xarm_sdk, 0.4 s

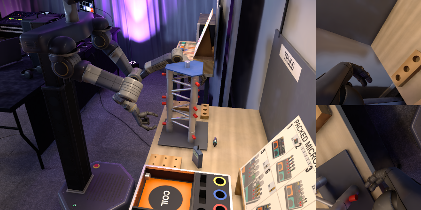R 428 0 71, 95 26 -18, -10 -31 -95, 50, tips 15 15 124, 23 80 125, 6 79 125, -10 41 63, -21 39 57. L 637 289 193, 1 42 -91, -100 1 -1, 50, tips 15 -14 124, 23 -79 125, 6 -79 125, -10 -40 66, -22 -39 60. Base. Camera 671 -1190 861, -16 86 -49, 98 18 -2
right.set_servo_cartesian([428.0, -0.4, 71.0, -100.8, -15.5, -72.0])
right.set_gripper_position(440)
right.move_thumb(14.8, 14.6, 124.3)
right.move_index(23.3, 79.6, 125.1)
right.move_middle(6.4, 79.0, 125.1)
right.move_ring(-10.3, 41.4, 63.4)
right.move_little(-21.4, 38.9, 57.0)
left.set_servo_cartesian([636.6, 288.8, 192.6, -179.5, 24.9, -90.2])
left.set_gripper_position(441)
left.move_thumb(14.7, -14.1, 124.4)
left.move_index(23.5, -78.9, 125.3)
left.move_middle(6.4, -79.0, 124.7)
left.move_ring(-9.7, -40.1, 66.2)
left.move_little(-21.6, -38.9, 59.8)
base.move(0.0, 0.0, 0.0)

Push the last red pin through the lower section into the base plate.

right.set_servo_cartesian([347.0, -0.1, 102.7, -100.6, -15.5, -72.1])
right.set_gripper_position(443)
right.move_thumb(14.9, 14.7, 124.2)
right.move_index(23.3, 79.8, 125.1)
right.move_middle(6.3, 79.2, 125.0)
right.move_ring(-10.3, 40.8, 65.0)
right.move_little(-21.1, 38.9, 58.6)
left.set_servo_cartesian([636.6, 289.1, 192.5, -179.5, 24.9, -90.2])
left.set_gripper_position(440)
left.move_thumb(14.8, -13.8, 124.3)
left.move_index(23.4, -79.4, 125.2)
left.move_middle(6.3, -79.1, 124.7)
left.move_ring(-9.8, -40.2, 65.6)
left.move_little(-21.4, -38.8, 59.9)
base.move(0.2, 0.0, 0.0)
